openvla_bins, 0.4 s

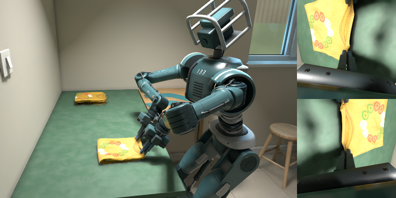R -49 194 1233, -53 85 6, -75 -43 -50, 3. L -22 236 1113, -59 76 27, 81 55 21, 4. Base. Camera 616, 3 -94 -33

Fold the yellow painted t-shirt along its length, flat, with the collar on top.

128 129 129 128 128 129 8 128 129 128 128 128 128 9 128 128 128
